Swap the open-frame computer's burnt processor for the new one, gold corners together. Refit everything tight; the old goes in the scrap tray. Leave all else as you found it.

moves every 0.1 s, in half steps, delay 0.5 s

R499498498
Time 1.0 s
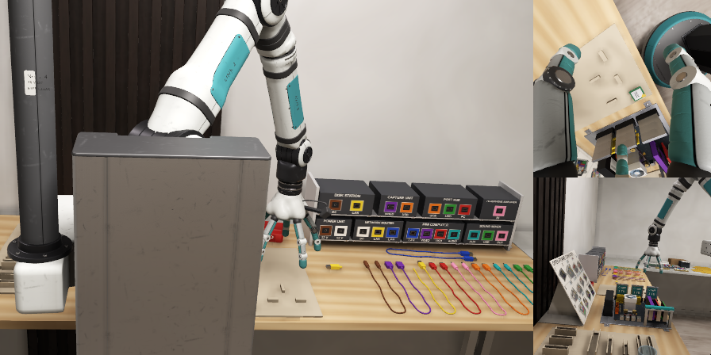C520 R526661573500600500402500478158t500410647i585472647m553573647r447573647l415472647e497511528

hold
Re496502493
R501496497e493508488
Re490510483
Re488512479
Re488516479
R499498498e487518478
Re487520478
Re488518479
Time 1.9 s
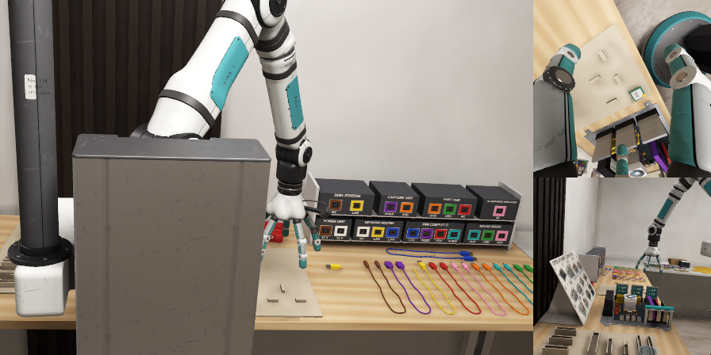C520 R526661573500600500402500478158t500410647i585472647m553573647r447573647l415472647e496513526

R499498498e491514484
R499500498e494512490
Re496508493
hold
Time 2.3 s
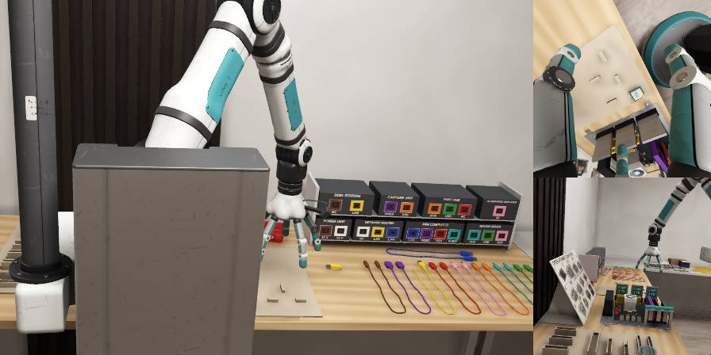C520 R526661573500600500402500478158t500410647i585472647m553573647r447573647l415472647e493517521

hold
hold
hold
B500499500
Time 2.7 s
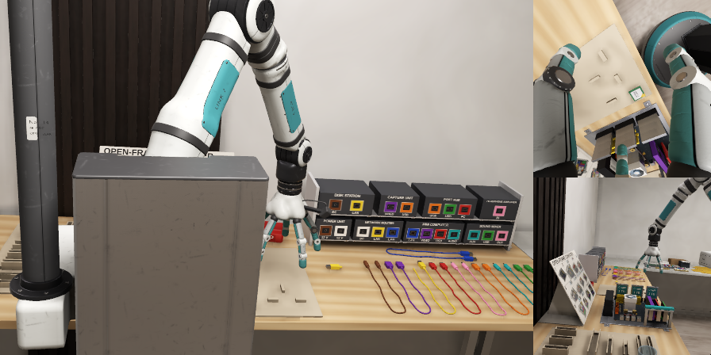C520 R526661573500600500402500478158t500410647i585472647m553573647r447573647l415472647e491519518

B501493499
B503484498
B505473497
B506464495
B507456494
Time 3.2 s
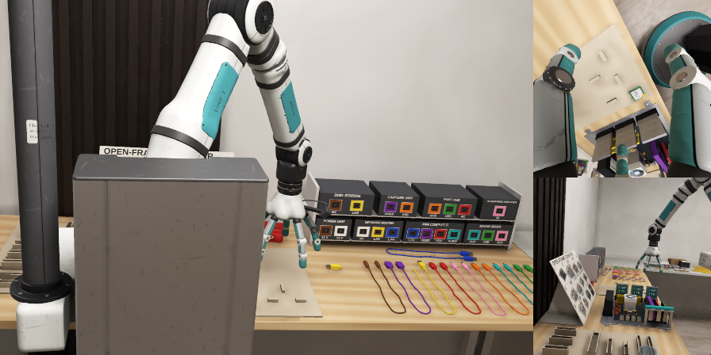C520 R526661573500600500402500478158t500410647i585472647m553573647r447573647l415472647e491519519

B508449494
B509443493
B509439492
B510435492
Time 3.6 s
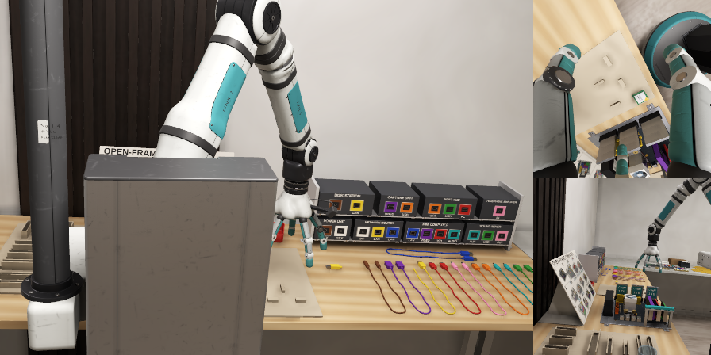C520 R534661576500600500402500479158t500410647i585472647m553573647r447573647l415472647e502520522

B510433492
B511432491
B510433491
B510436492
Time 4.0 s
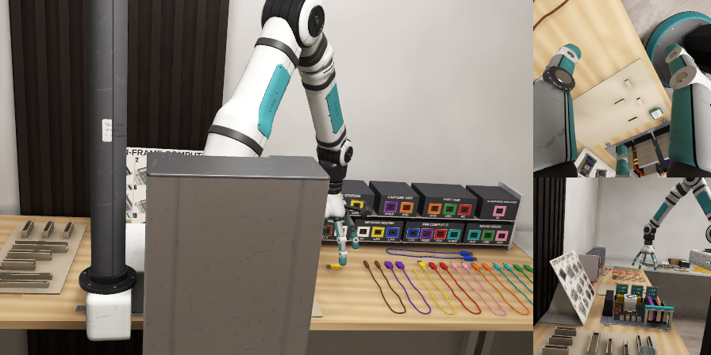C520 R558661583500600500402500481158t500410647i585472647m553573647r447573647l415472647e526519531

B509440492
B509444493
B508450494
B507458495
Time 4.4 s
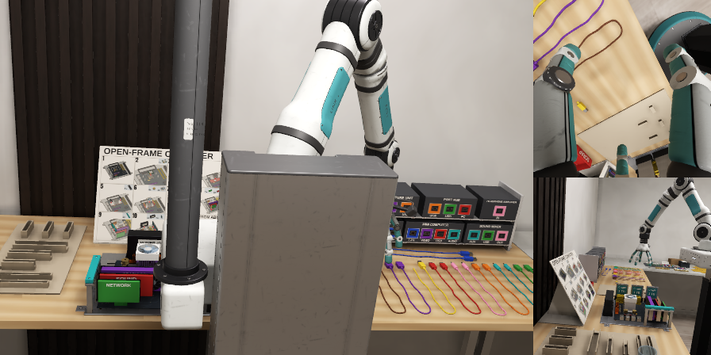C520 R585661591500600500401500483158t500410647i585472647m553573647r447573647l415472647e548519538

B506466495
B504475496
B502484498
hold
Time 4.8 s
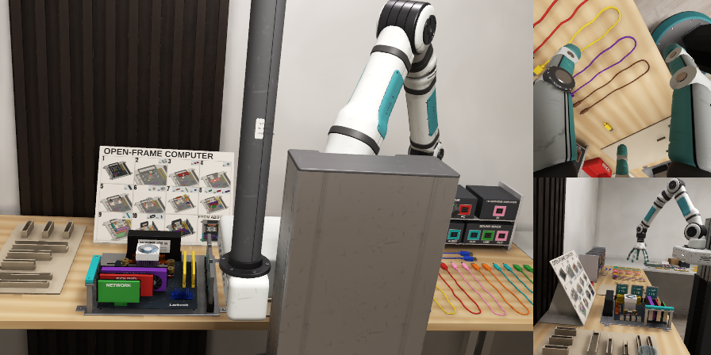C520 R614661598500600500401500485158t500410647i585472647m553573647r447573647l415472647e575519546

hold
hold
hold
hold
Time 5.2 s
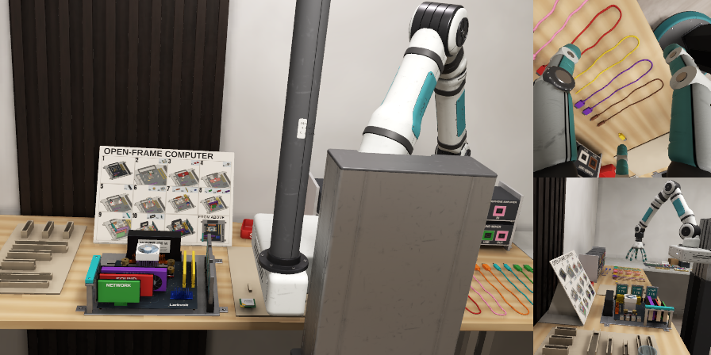C520 R630661602500600500401500487158t500410647i585472647m553573647r447573647l415472647e591519550

R489494513500504500500t500502500i498501500m499499500r501499500l502501500
R474488527500508500500t500505500i495502500m497496500r503496500l505502500
R466484534500512500500t500508500i492503500m495493500r505493500l508503500
R466484534500512500500t500510500i491503500m494492500r506492500l509503500
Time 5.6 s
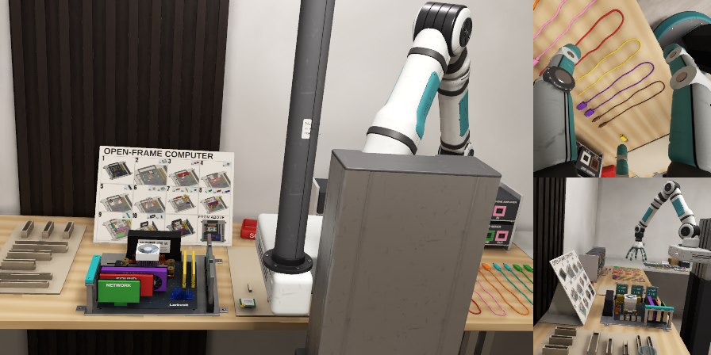C520 R631661602500600500401500487158t500410647i585472647m553573647r447573647l415472647e592519550

R463484536500512500500t500510500i490503500m494492500r506492500l510503500
R459484538500512500500t500508500i490503500m494491500r506492500l510503500
R454484541501514502500t500506500i490503500m494491500r506491500l510503500
R448484542501516502500t500505500i490503500m494491500r506491500l510503500
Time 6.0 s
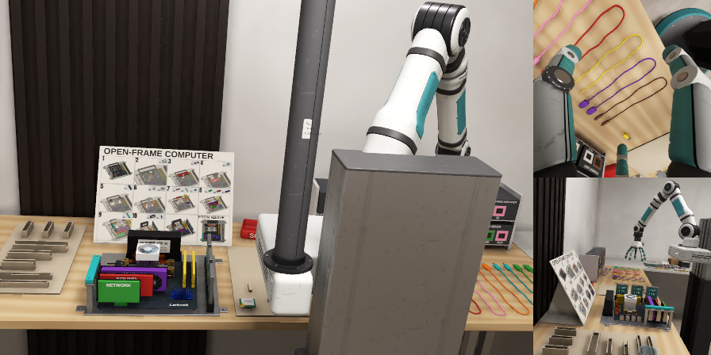C520 R628659606500600500400500491156t500414647i582474647m551570647r449570647l418474647e590519552

R440482544502518499500t500506500i490503500m494491500r506491500l510503500
R434480546502518499500t500507500i490503500m493491500r506491500l510503500
R425478546501520502500t500508500i489503500m493491500r507491500l511503500
R417480549501522502500t500508500i489504500m493491500r507491500l511504500
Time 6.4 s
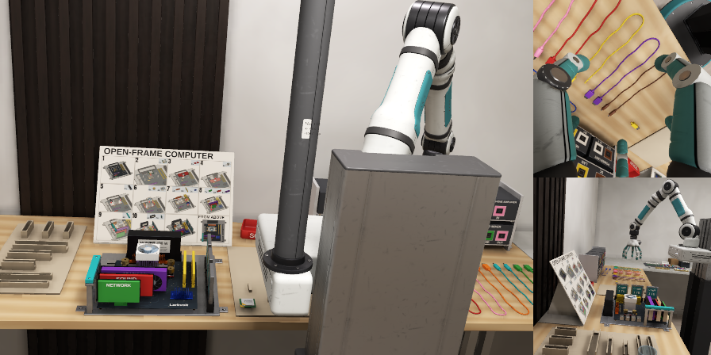C520 R620656614500600499400500501131t500426647i570477647m543559647r457560647l430477647e586519554

R407482547500524500500t500508500i490503500m494492500r506492500l510503500
R397480546501524502500t500508500i496502500m497496500r503496500l504502500
R388480542501526502500t500508500i497501500m498497500r502497500l503501500
R381482538501528502500t500504500
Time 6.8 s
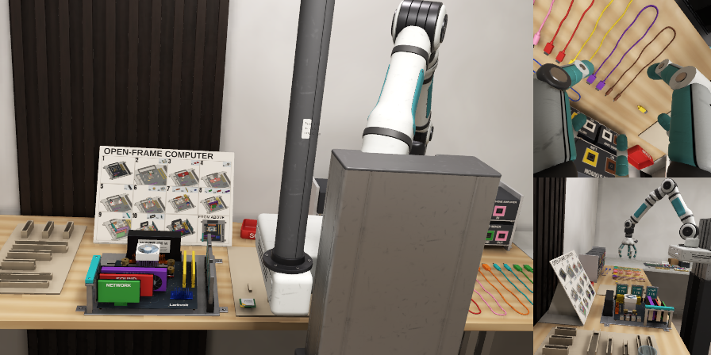C520 R608653623501600500401501512112t500432647i559481647m537550647r463550647l441481647e581519556

R370486532501528502500t500505500
R365488526501530502500t500501499i498501499m499498499r501498499l502501499
R359490520501530502500t500508498i488504497m493491497r507490497l512504497
R355492511501530502500t500502500i499500500m500500499r501500500l501500500
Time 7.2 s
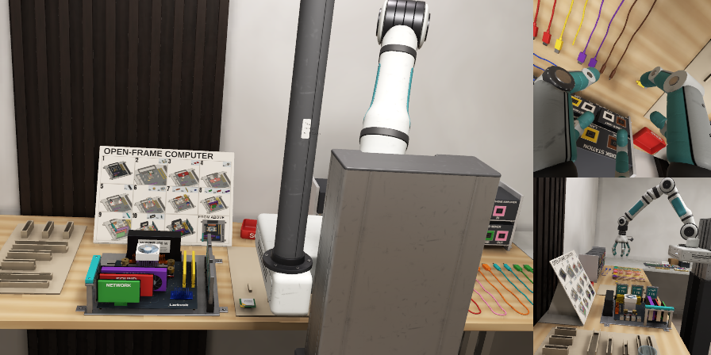C520 R585648636500600500405500532089t500443647i548484647m530541647r470541647l452484647e571520560

R352496501501532502500t500504500i497501500m498498500r502497500l503501500
R350498493499532503500t500499501i505498501m503505501r497505501l495498501
R351504483499530503500m502503501
R355508474501530502500
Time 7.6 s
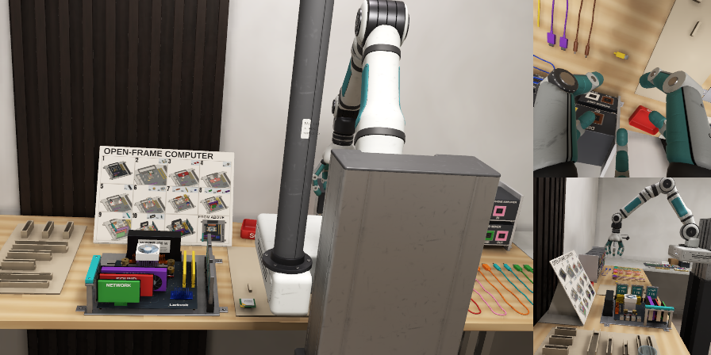C520 R557646643501600500415500552083t500448647i546485647m528539647r471539647l454485647e559521563

R360510464501530502500
R365510459501528502500i501500500l499500500
R372514452499526503500
R381518447499526503500
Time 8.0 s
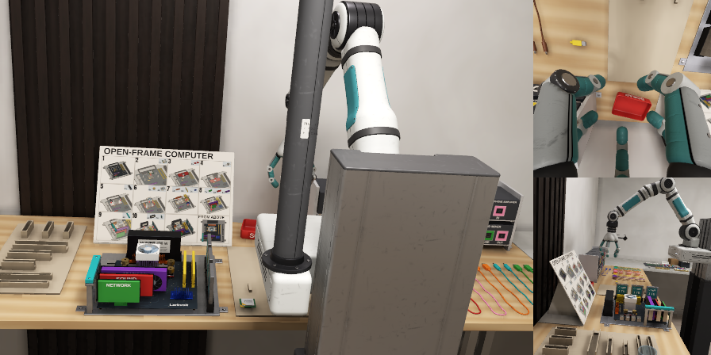C520 R524645644500600500429500571078t500451647i544486646m527538646r473537646l456486646e546524564

R390520444499524503500
R397518442501522502500
R407518441501522502500
R417520442499520503500
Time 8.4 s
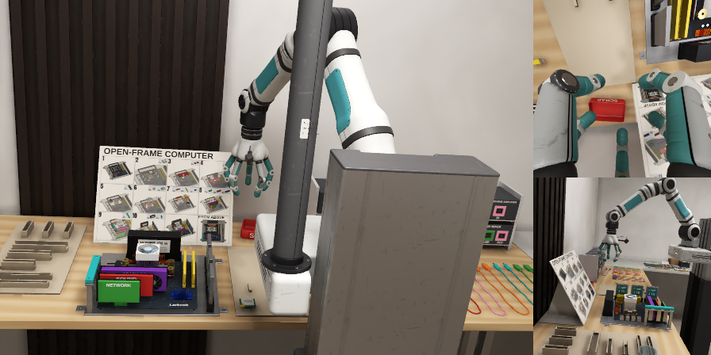C520 R496648638501600500444500583081t500451647i546485646m528539647r472540646l454485646e536527563

R427520443498518501500
R433518444500516500500
R441518447501514502500
R447518450499514503500
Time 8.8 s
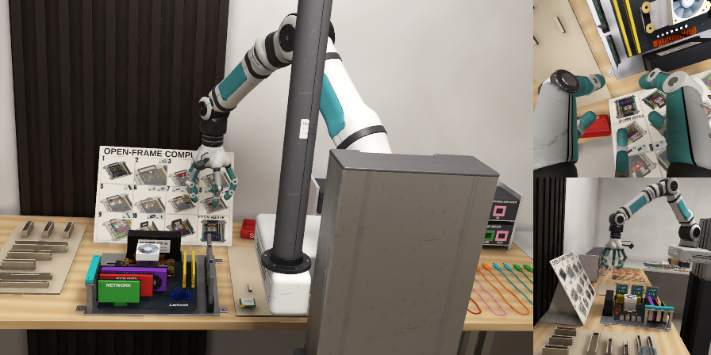C520 R471652627501600500460500592081t500451647i546485646m528539647r472540646l454485646e524532561

R453516451499512503500
R457516454500512500500
R462516455500510500500
R464514458501510502500
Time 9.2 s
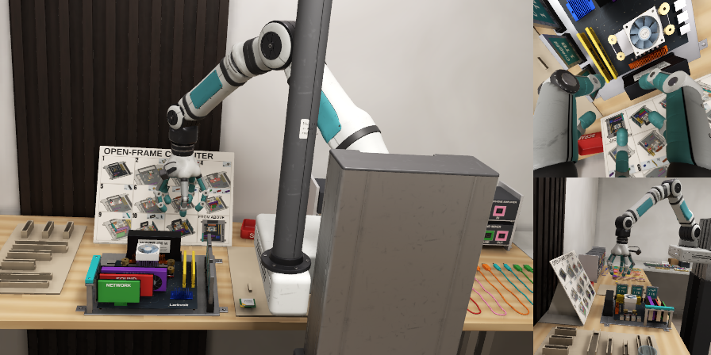C520 R451657613501600500475500597081t500451647i546485646m528539647r472540646l454485646e513537557

R479508473
hold
hold
hold
